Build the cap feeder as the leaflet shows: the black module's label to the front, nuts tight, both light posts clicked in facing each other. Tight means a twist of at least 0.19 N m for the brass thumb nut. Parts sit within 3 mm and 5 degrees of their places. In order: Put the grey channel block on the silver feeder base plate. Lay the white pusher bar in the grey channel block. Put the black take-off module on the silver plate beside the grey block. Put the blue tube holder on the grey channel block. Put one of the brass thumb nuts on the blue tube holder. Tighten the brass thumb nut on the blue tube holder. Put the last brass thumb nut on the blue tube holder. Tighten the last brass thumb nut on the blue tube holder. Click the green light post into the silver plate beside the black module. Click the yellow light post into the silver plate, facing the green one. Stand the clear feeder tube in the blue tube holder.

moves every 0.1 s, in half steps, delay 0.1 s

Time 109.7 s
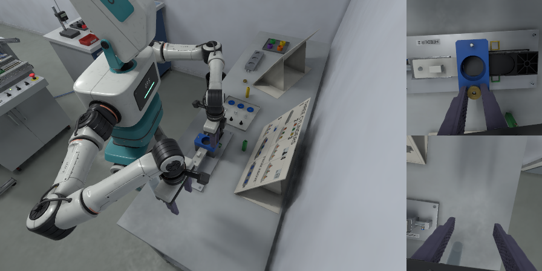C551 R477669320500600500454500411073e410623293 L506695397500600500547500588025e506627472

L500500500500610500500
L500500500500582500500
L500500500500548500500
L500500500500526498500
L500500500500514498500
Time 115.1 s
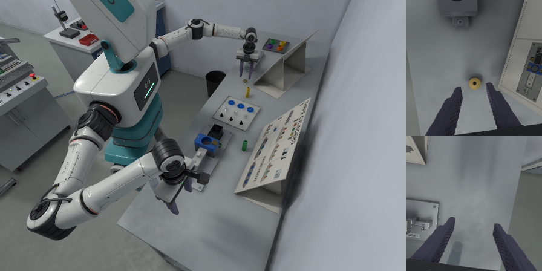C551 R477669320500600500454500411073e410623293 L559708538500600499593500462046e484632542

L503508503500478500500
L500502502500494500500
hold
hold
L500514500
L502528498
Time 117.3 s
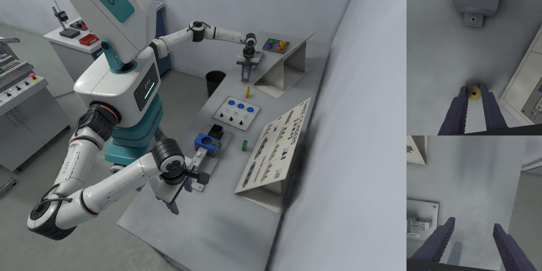C551 R477669320500600500454500411073e411624293 L560715539500600500598500482024e486634541

L500486500
hold
hold
L490486482500502500500
L479470460500506500500
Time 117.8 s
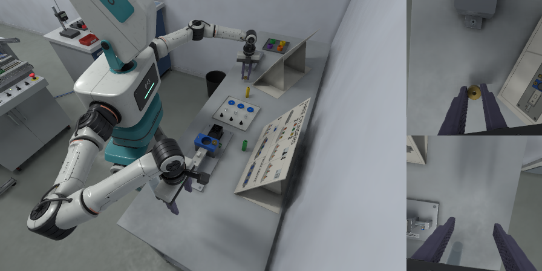C551 R477669320500600500454500411073e411624293 L560712539500600500598500482024e485633541

L463464434500510500500
L452466412500514500500
L445470399500514502500
L442472394498514502500e493484506
L441474392498514502500
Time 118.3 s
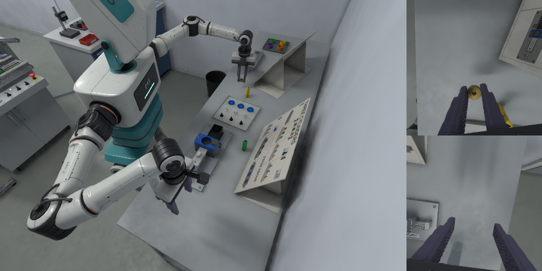C551 R477669320500600500454500411073e411624293 L549703520501600501596500472024e479629547

L441476392498514502500
L441478392498514502500
L441478392498512502500
L440480392498512502500
L439480391498514502500e533484466
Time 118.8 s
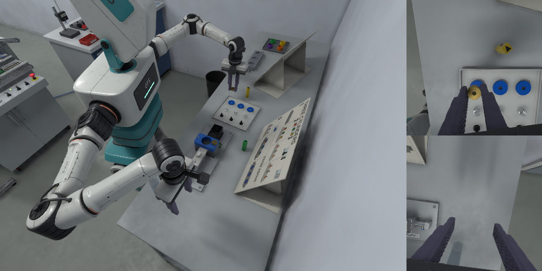C551 R477669320500600500454500411073e410623293 L533696491501600501592500460024e481626545

L441480390498514500500e538476457
L441480392498512500500
L442482394498512502500
L442484394498512502500
L441484392498512502500
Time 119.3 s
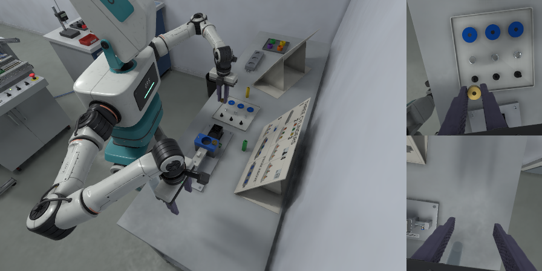C551 R477669320500600500454500411073e411623293 L517691461500600500586500449024e492621532

L441484392498512500500
L441486392500514500500e536474404
L441486392500514500500
L441488392498512500500
L442492394498512500500
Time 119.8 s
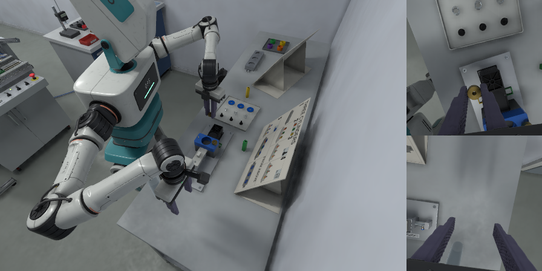C551 R477669320500600500454500411073e411623293 L502687435500600501580501440024e503615506

L446498403498510500500
L455504416498508500500
L472516447
L487524476498502500500
L496518493
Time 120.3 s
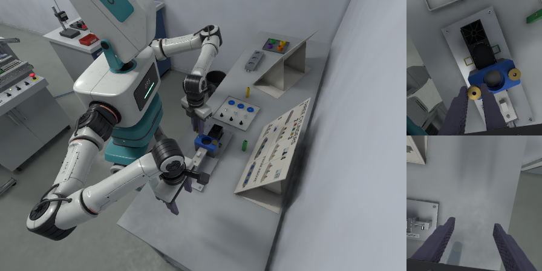C551 R477669320500600500454500411073e411623293 L488687408500600501574501433024e505614480

hold
hold
hold
L502504500
L502506500
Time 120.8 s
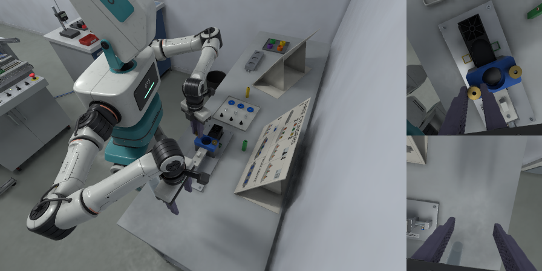C551 R477669320500600500454500411073e410623293 L487690407500600500574500433024e505616480

L502508498
L500508498
L500508500
L500510502
L500512500
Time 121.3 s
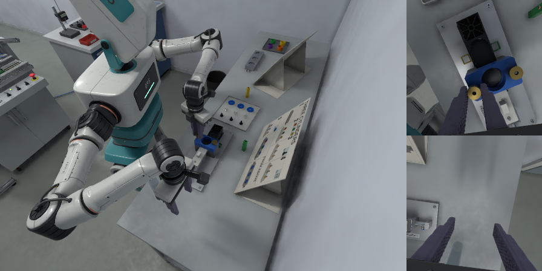C551 R477669320500600500454500411073e410623293 L487692407500600500574500433024e505617479

L500512500
hold
hold
L500504500500506500500
L500504500500516500500
